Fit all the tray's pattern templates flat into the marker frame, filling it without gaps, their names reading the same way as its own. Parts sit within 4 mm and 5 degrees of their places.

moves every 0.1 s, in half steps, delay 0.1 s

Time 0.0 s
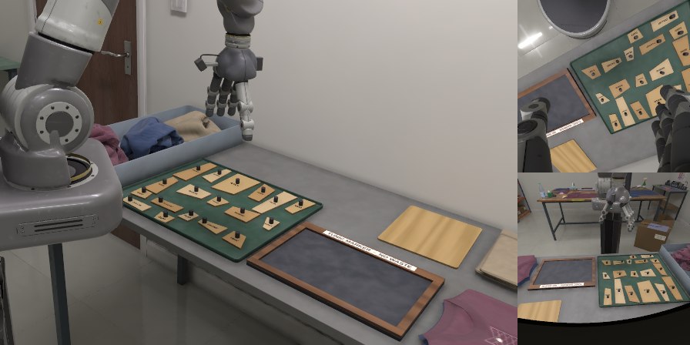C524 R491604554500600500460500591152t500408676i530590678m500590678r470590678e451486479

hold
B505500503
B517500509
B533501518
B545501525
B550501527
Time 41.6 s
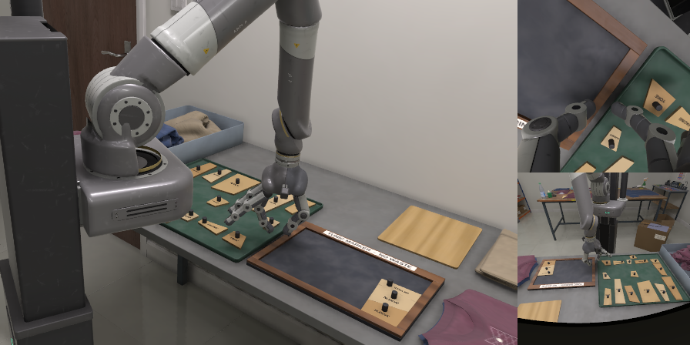C524 R520668542498600501401498514022t500476676i530624657m500521678r470625657e510509503

R410500553500514500500
R410500553500516500500
R412500552501516501500
R412500552500514503500
R410498553499514501500
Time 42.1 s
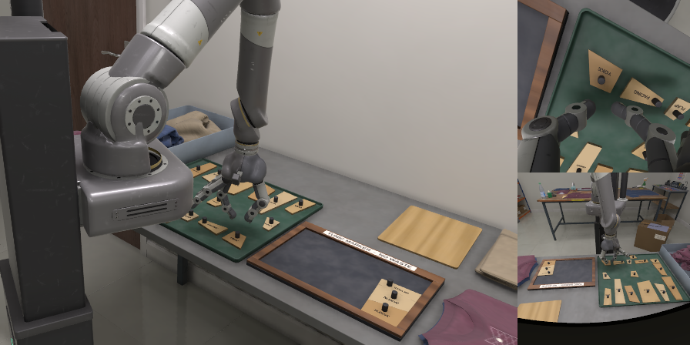C524 R495668557498600501404498528022t500476676i530624657m500521678r470625657e495507519

R410498553500516500500
R409500552500516500500
R412500552500514500500
R412500552501514501500
R410500553501514501500
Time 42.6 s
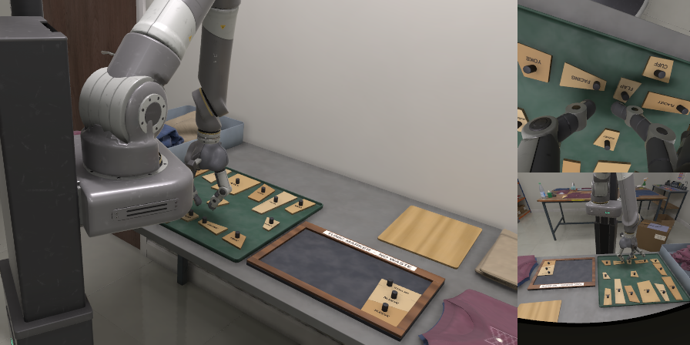C524 R473668570498600501409498541022t500476676i530624657m500521678r470625657e480507530

R410500553500514500500e432508535
R412500552500516500500e429510533
R417504549501516501500
R425508543501514501500
R442512534500514500500
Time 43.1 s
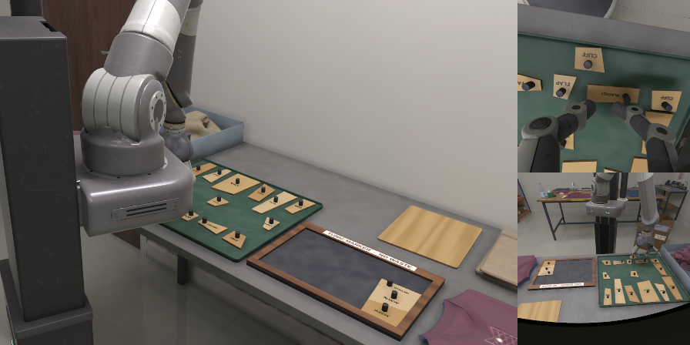C524 R448668584498600501416498554022t500476676i530624657m500521678r470625657e462511539

R463514523500512500500
R481510512
R494504503501502501500
hold
hold
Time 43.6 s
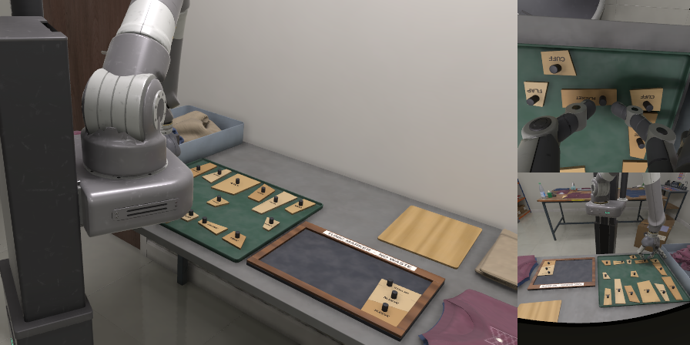C524 R441671589498600501420498560022t500476676i530624657m500521678r470625657e455514544

R500512500
R503524500
R501526501
R500518500
R500508497
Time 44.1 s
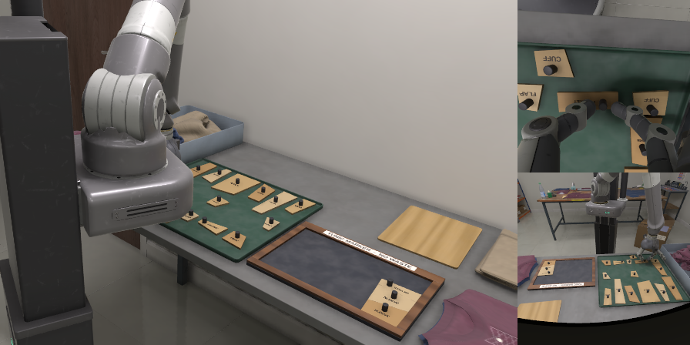C524 R441676589498600501420498560022t500476676i530624657m500521678r470625657e455518546

hold
R501502499
hold
Rt500504500m500495500
Rt500505500
Rm500495500
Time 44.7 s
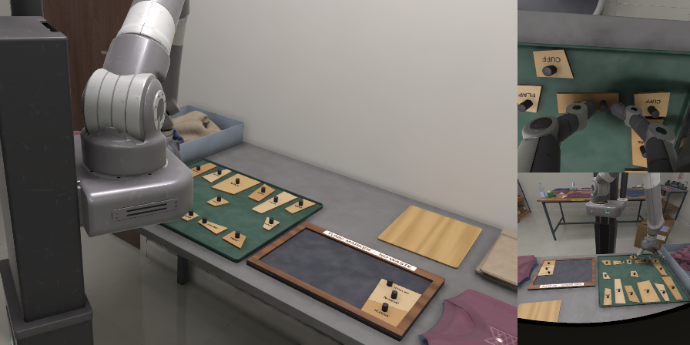C524 R441676589498600501420498560016t500479676i530624657m500518678r470625657e455518546

Rt500505500m500494500
Rt500505500m500495500
Rt500502500m500499499
Rt500503498i500499501m500492496r500498502
Rt500508496i500494505m500485493r500493506
R500500500t500511495i500493506m500480491r500493506
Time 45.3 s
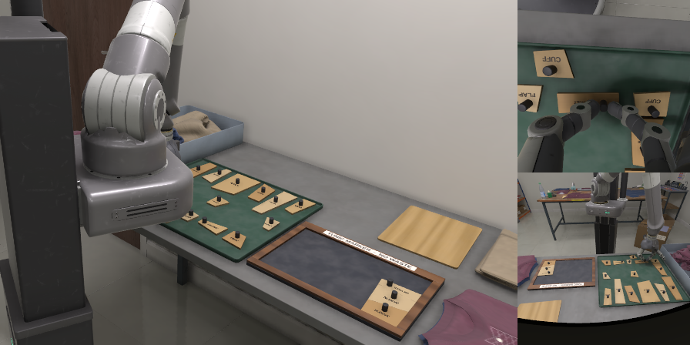C524 R441676589498600501420498560010t500482676i530624657m500515678r470624657e455518546

R500492500i500492506m500481492r500492506
R501482499i500492506r500492506
R503472497t500511496i500492506r500492506
R508464497i500492505r500492505
R521466489i500492505r500492505
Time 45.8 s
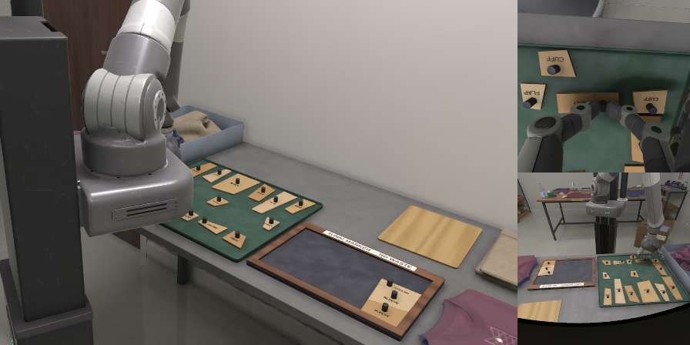C524 R442672588498600501420498560007t500483675i530613666m500513677r470613667e456515544

R539472479i500492505r500492505
R564480466i500492505r500492505
R583486457i500492504r500493504
R593494452
R594498451i500495502
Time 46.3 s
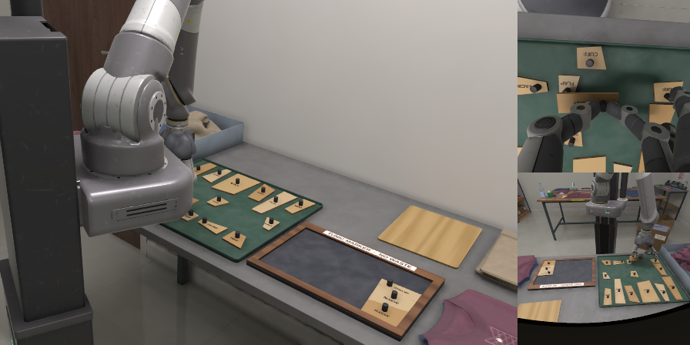C524 R455665582498600502420498560007t500483675i530600674m500513677r470601674e465508537

R594500451
R596500449i500497501r500498501
R595500446
R596500449
R596500449
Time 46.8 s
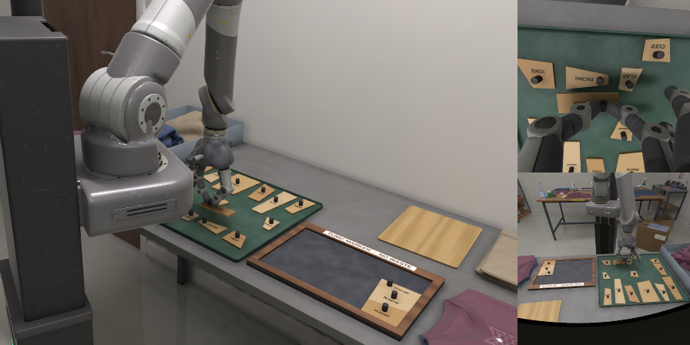C524 R481665568498600502420497560007t500483675i530595676m500513677r470598675e482506527

R596500449
R596500449500500497500
R596500449
R594500451
R597500451
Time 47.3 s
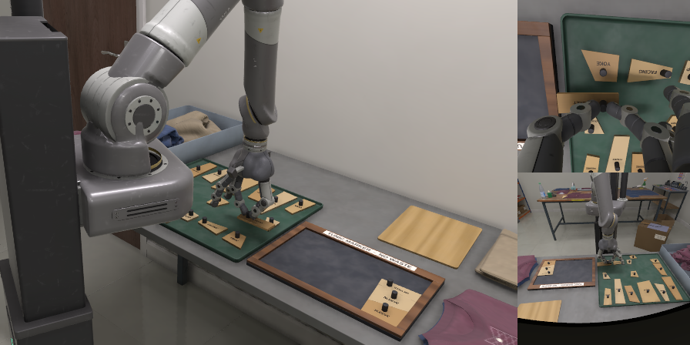C524 R511665552499600502420498560007t500483675i530594676m500513677r470597676e502506511

R596500449
R596498449499502499500
R594498451
R594500451
R596502449
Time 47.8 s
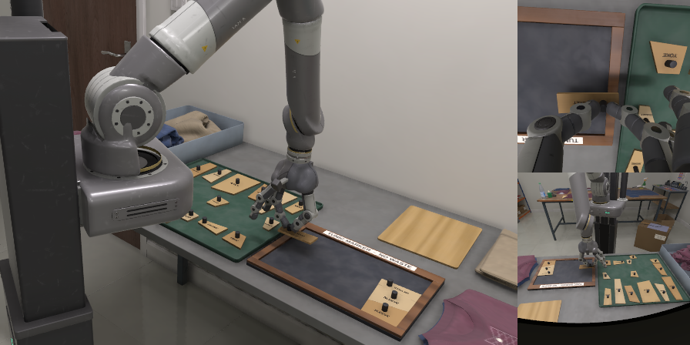C524 R537665539499600501420498560007t500483675i530594676m500513677r470597676e515510496

R596500449
R594500451
R596498449
R596500449
R596500449
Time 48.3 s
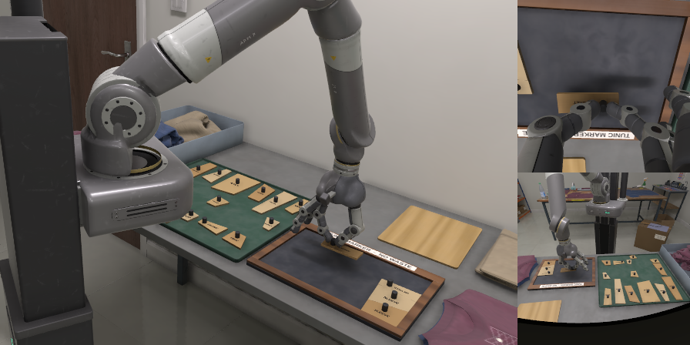C524 R561665526499600501420498560007t500483675i530594676m500513677r470597676e523515484

R594500451
R591500451
R580502457
R565508465
R546516477
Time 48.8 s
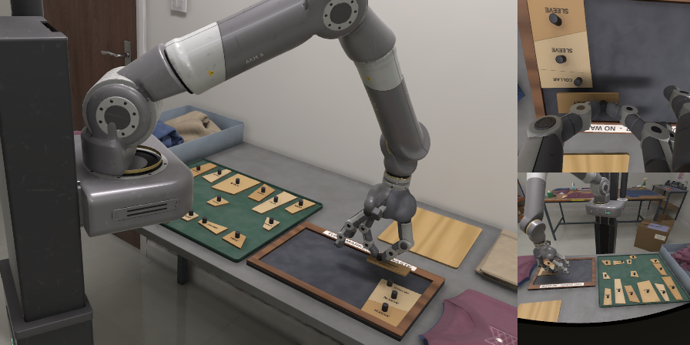C524 R586665513499600501420498560007t500483675i530594676m500513677r470597676e531525474

R528522488
R514526494
R506522497
R499514499
hold
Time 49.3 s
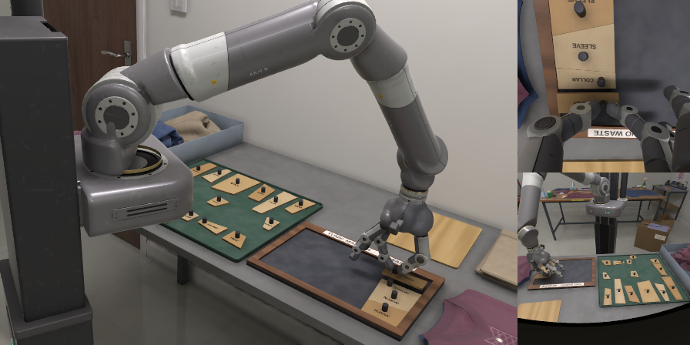C524 R594671509499600501420498560007t500483675i530594676m500513677r470597676e535532472

hold
hold
R501502501
R503504503m500483493r500499500
R501508501
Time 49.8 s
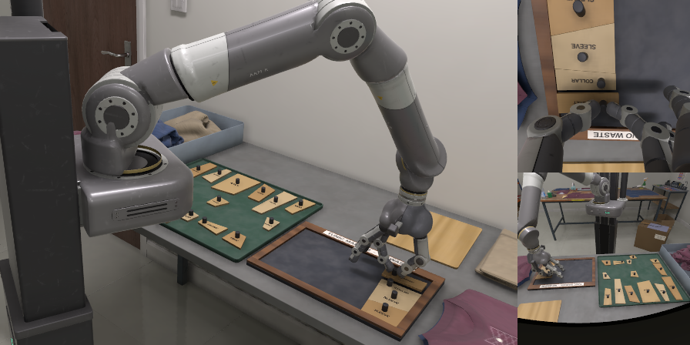C524 R594672509499600501420499561007t500483675i530594676m500513678r470597676e535533473

R500510500
R500510500r500498500
R501506499
R501504496
R501500493
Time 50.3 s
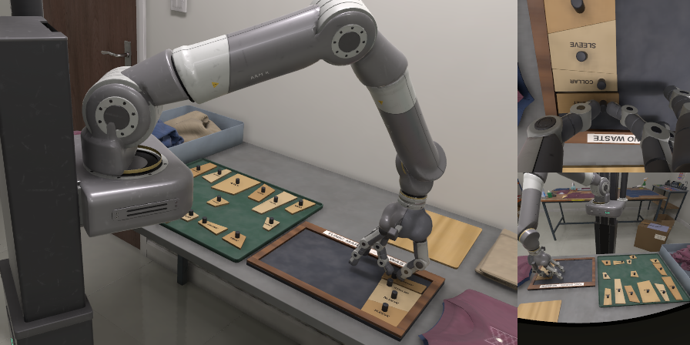C524 R594674509499600501420499561007t500483675i530594676m500513678r470594676e536534473

hold
hold
hold
Rt500506498m500491497
R500500500t500501500m500499500
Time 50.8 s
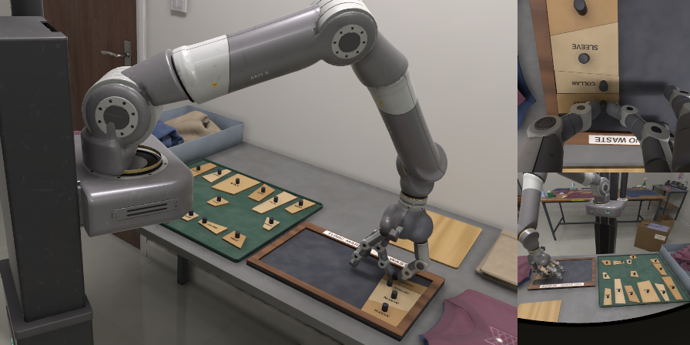C524 R594674508499600501420499560007t500483675i530594676m500514678r470594676e536534472

Rt500498500m500501500
Rt500497500m500502500
Rt500496499m500503499
Rt500495500i500509496m500506500r500509496
Rt500497500i500516491m500505500r500519490
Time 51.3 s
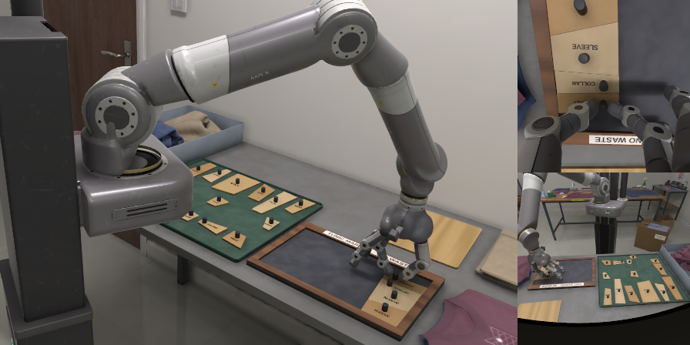C524 R594674508499600501420499561016t500479675i530596675m500518678r470596675e536534472

Ri500517491
R500494500i500516490r500516489
R500482500i500512491r500513490
R496474502i500511491r500511492
R487470505500502500500i500508494
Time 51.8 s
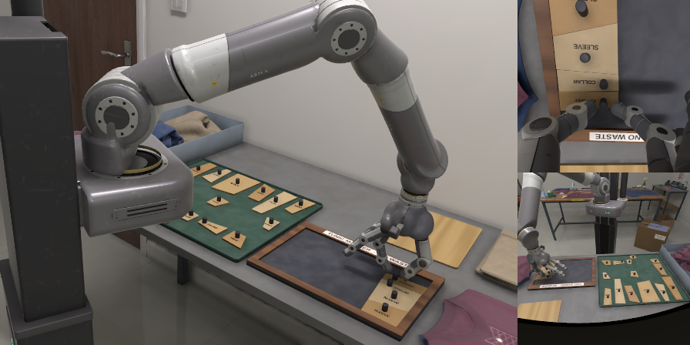C524 R594672508499600501420499560021t500477675i530617662m500521678r470619661e535533472

R471474511499506501500r500503498
R448486521499512501500i500502499
R428496529500514500500
R411498538500514500500
R400498541500514500500i500501499
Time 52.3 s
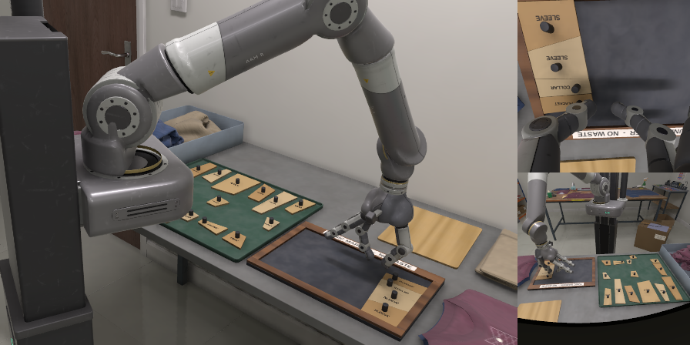C524 R581668514499600501426499567021t500477675i530623658m500521678r470624657e531524475

R396500543500514500500e464460548
R396500543500514503500i500502498e464464551
R397500541500514503500
R398500542501514501500
R397500541500514500500
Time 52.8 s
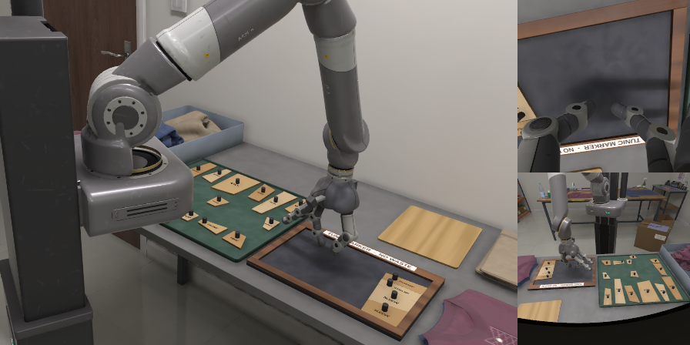C524 R552668525499600501436499577021t500477675i530623659m500521678r470624657e520513488

R397500541499514501500
R397500541499514501500
R398500542501514501500
R398500542501514501500
R397500541500514500500
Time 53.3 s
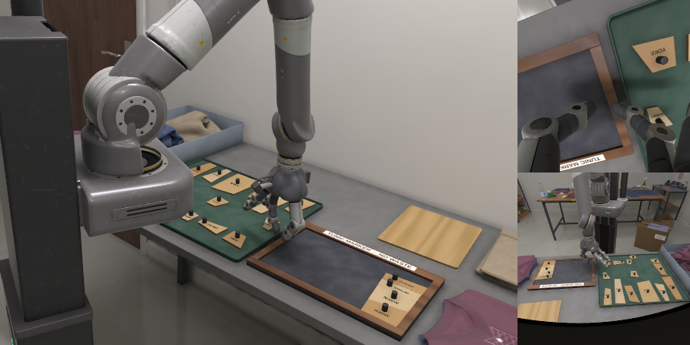C524 R524668537499600502448498585021t500477675i530623659m500521678r470624657e507506504

R397500541500514500500
R397500541499514501500
R397500541500514503500
R398500542501514501500
R398500542500514500500
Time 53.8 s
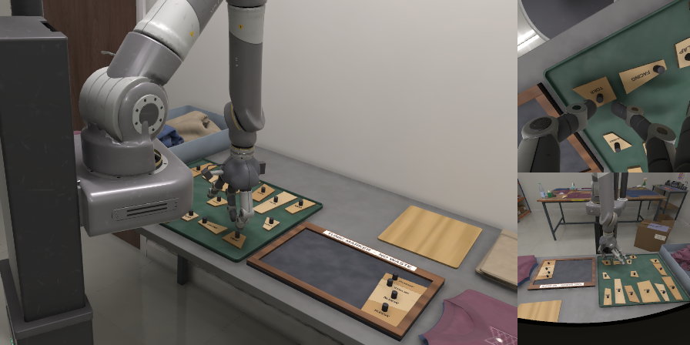C524 R492668549499600502462498592021t500477675i530623659m500521678r470624657e484503523

R398498542500514500500
R397498541500514500500
R398500540501514501500
R398500542501514501500
R405504541500514500500
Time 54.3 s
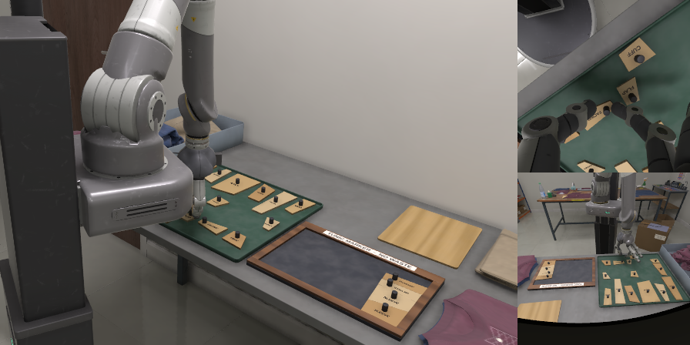C524 R467668560500600502474498597021t500477675i530623659m500521678r470624657e465503531

R418510533500514500500
R437512524501512501500
R461512516501510501500
R479510508
R492506503
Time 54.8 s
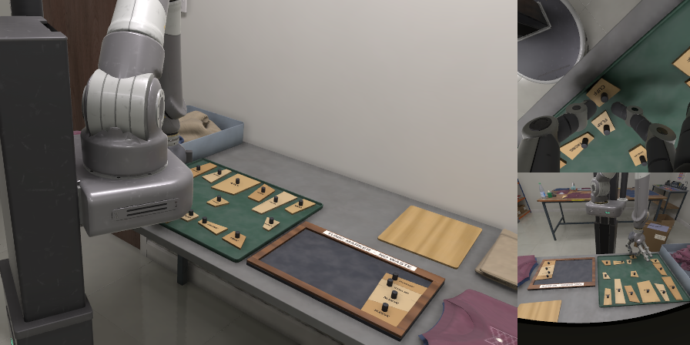C524 R449670567500600502486498599021t500477675i530623659m500521678r470624657e448506537

hold
hold
hold
hold
R500512500500502500500
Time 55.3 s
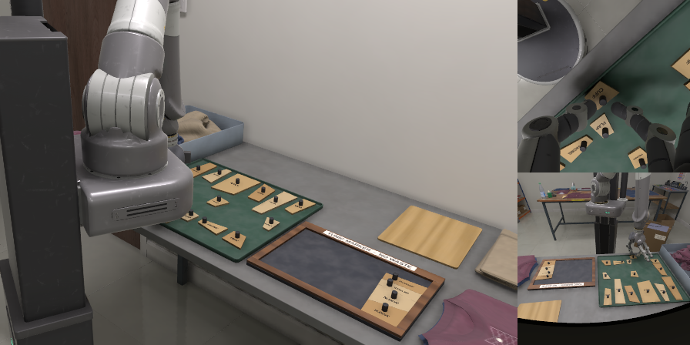C524 R448671567500600502485498599021t500477675i530623659m500521678r470624657e448507538

R501524499
R501524499
R500518500
R500508500
hold
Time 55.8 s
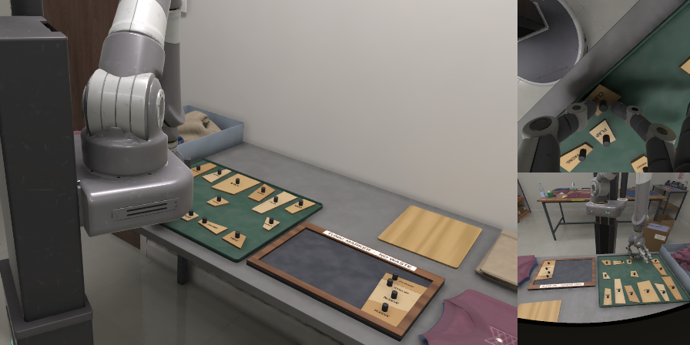C524 R449676567500600502486498599021t500477675i530623659m500521678r470624657e448511541

Rt500499501
hold
Rt500503501i500502498m500496500
Rt500505500m500495500
Rt500505500m500495500
R500502500t500506500m500495500
Rt500505500m500495500
Rt500501500m500499500
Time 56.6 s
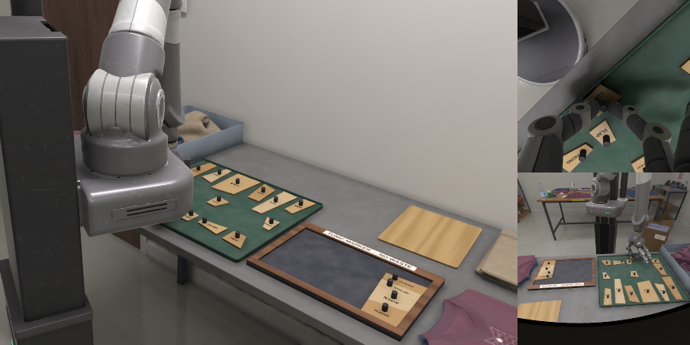C524 R449676567500600502486498599010t500483676i530622660m500516679r470624657e448511541

Rt500504498i500502498m500492497r500499501
Rt500508496i500498502m500485493r500495504
R500500500t500512495i500494505m500481491r500491507
R500492500i500492506r500492506
R500482500t500512495i500492506m500482492r500492506
R504472498i500494504r500492505
R508464497i500498501r500492505
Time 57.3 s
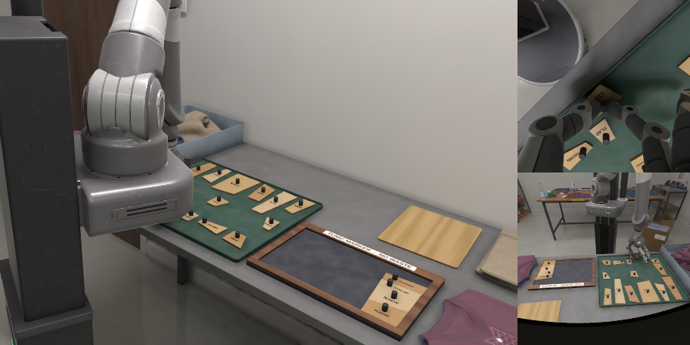C524 R449673567500600502486498599007t500484675i530609669m500514678r470614666e448508539

R525466490r500492505
R543472485i500503498r500492505
R567480477r500492505
R585488470i500504497r500491504
R596494466
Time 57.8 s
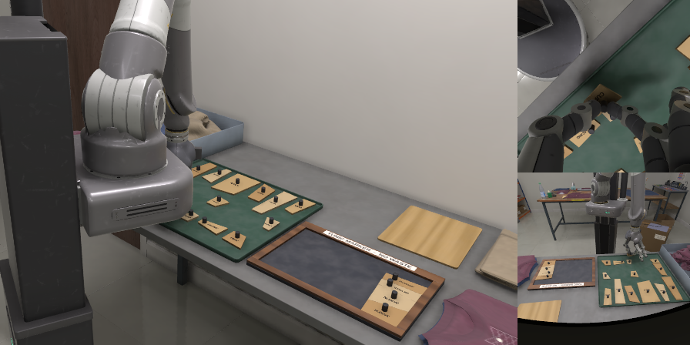C524 R458666564500600503486498599007t500484675i530605672m500514678r470602673e455502533

R600500465i500503498r500495502
R602500463
R600500465
R600500465
R600500465499500499500
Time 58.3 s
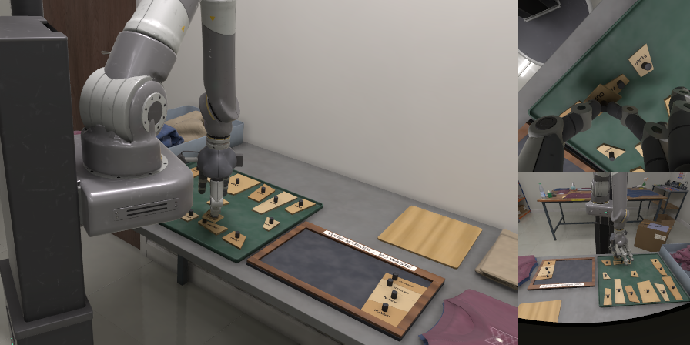C524 R485665554500600503486497599007t500484675i530604673m500514678r470595676e477502525

R600500465
R600500465
R600500465e558510461
R602500463e554510460
R600500465e552512458
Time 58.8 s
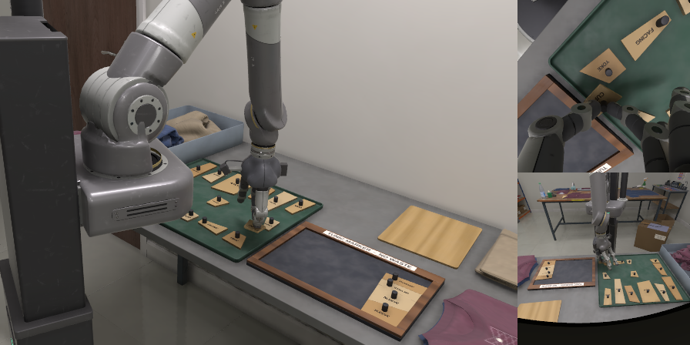C524 R516665544500600502486498599007t500484675i530605672m500514678r470595676e498504512

R600500465e552514458
R600498465e549516458
R600498465e546520458
R599500463e545522460
R600500465e542524463
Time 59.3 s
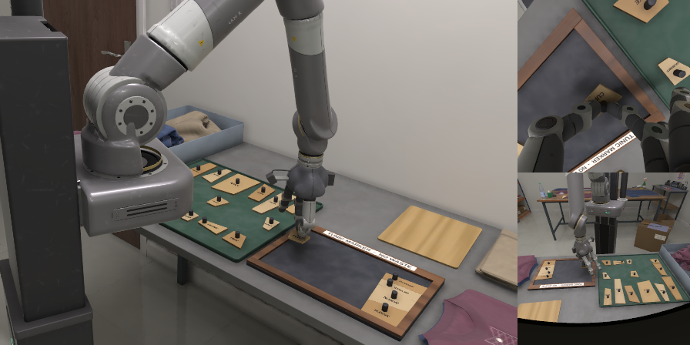C524 R542665535500600502486498599007t500484675i530605672m500514678r470595676e510508502

R600500465
R600500465
R600500465
R600500465
R600500465
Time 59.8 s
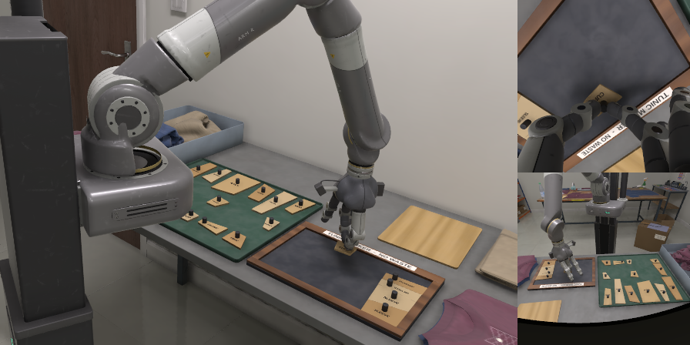C524 R570665525500600502486498599007t500484675i530605672m500514678r470595676e522516492

R600500465
R600500465
R598500465
R585502470
R568506476
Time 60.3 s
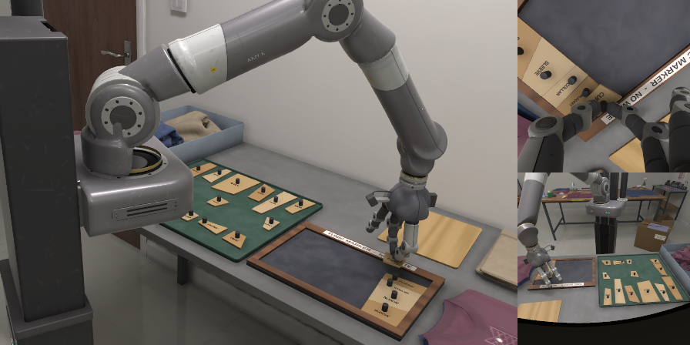C524 R597665515499600502486498599007t500484675i530605672m500514678r470595676e532529484

R547516484
R529524489
R515526495
R506522500
R501514501
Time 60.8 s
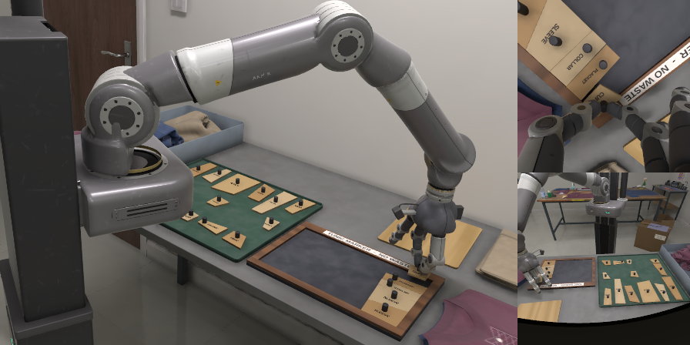C524 R610670511500600502486498599007t500484675i530605672m500514678r470595676e537540483

hold
hold
hold
R499506499
R499514499
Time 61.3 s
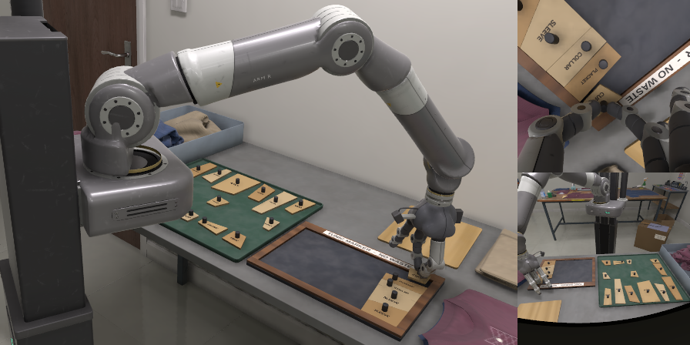C524 R610672511500600502486498599007t500484675i530605672m500514678r470595676e538541483

R503514497
R506508497
R506504497
R508502497
hold
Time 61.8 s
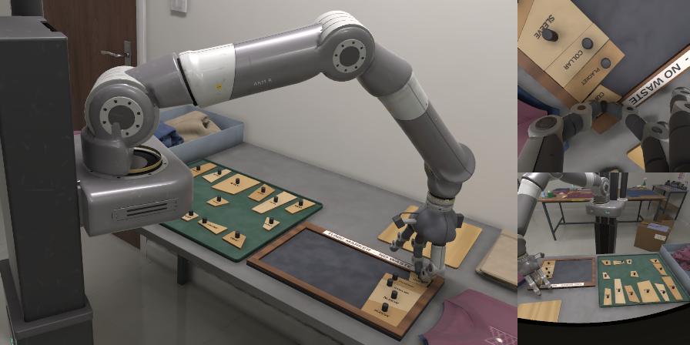C524 R611675510500600502486498599007t500484675i530605672m500514678r470595676e538543483

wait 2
Rt500506498i500502499m500491497
Rt500501500i500501500m500499500
Rt500498500m500501500
Rt500497500m500503500
Rt500496500m500504500
Rt500495500i500506496m500505500r500509496
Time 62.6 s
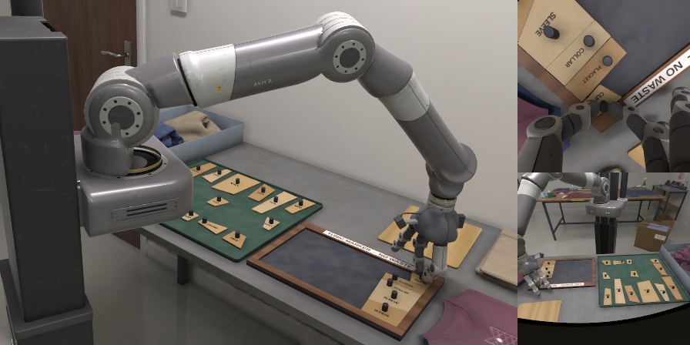C524 R611674510500600502486498599012t500481675i530605672m500517678r470595676e539544482

Rt500494500i500512491m500506500r500516491
Rt500494500i500509493m500505500r500517490
Ri500513490m500502500r500516489
Rt500496501i500512490r500513491
R501494499t500499501i500513489m500499500r500512491
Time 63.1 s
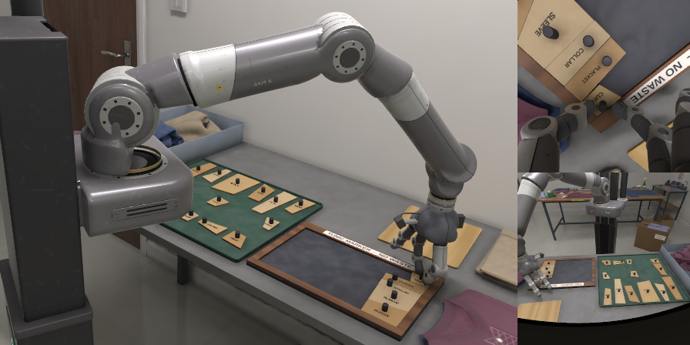C524 R611675510500600502486498599022t500476675i530617664m500522678r470617663e539544483

R501482499t500503499i500506495m500494498r500503498
R496474502500502500500t500506498i500499500m500491497r500492506
R486470506499504501500t500507498i500494504r500492506
R471474514499508501500t500499501i500505495m500505502r500505496
R453484525500514500500
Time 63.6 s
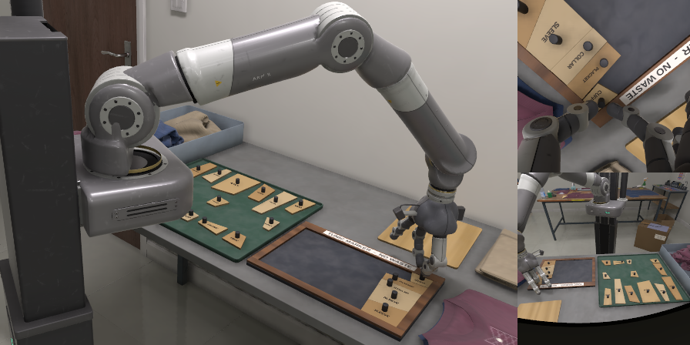C524 R608668512500600501489499599011t500480674i530617663m500515676r470617663e536537483

R432494535500518500500t500496502
R413498545500518500500
R402498551500516500500
R400498549499516501500
R400500549499518501500
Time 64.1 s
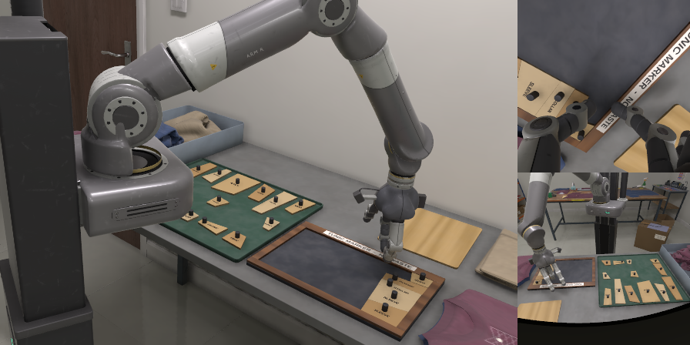C524 R587667522501600502504498600021t500477676i530624657m500521678r470624657e529526490

R400500549501518501500
R400500549501516501500
R400500549499516501500
R402500551499518501500
R402500551500518500500
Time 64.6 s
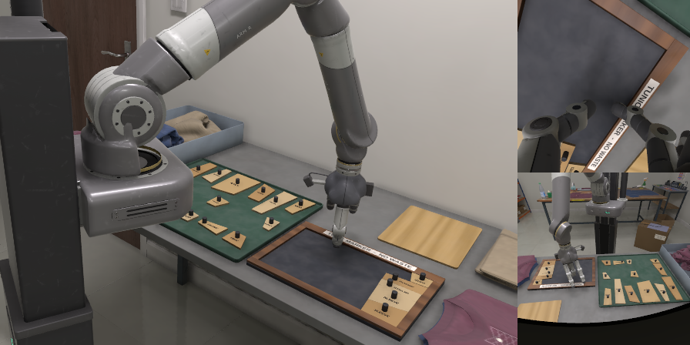C524 R557668537501600501523498597021t500477676i530624657m500521678r470624657e515515505

R400500549500516500500
R400500549501516501500
R402500551501518501500
R402500548499518501500
R400500549499516501500
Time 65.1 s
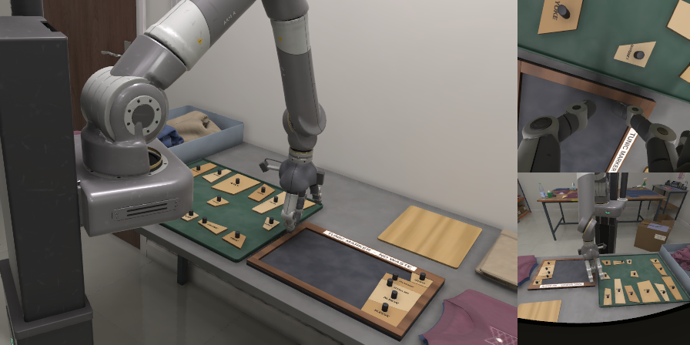C524 R529668551501600502540498592022t500477676i530624657m500521678r470624657e499509519

R402498551500516500500
R400500549500516500500
R402500548500516500500
R402500551500518500500
R402500551501518501500
